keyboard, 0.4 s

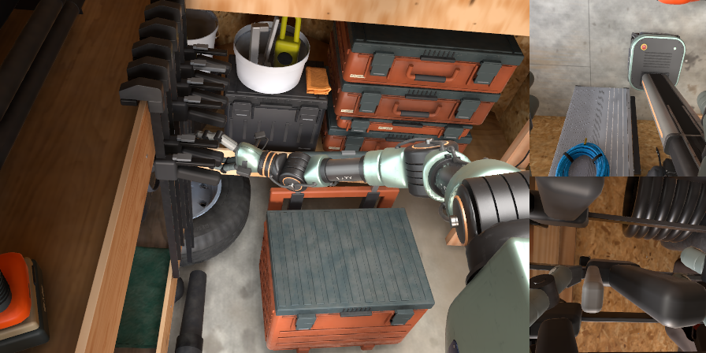R -73 868 788, -93 10 36, 15 98 13, 83, tips 0 -46 144, 12 57 145, -12 51 146. L 77 565 -231, 0 100 0, 1 0 100, 126, tips 0 75 145, 12 -74 147, -12 -74 147. Camera 1901, 6 77 63, 100 -8 0

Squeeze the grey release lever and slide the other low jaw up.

R> r50 x3
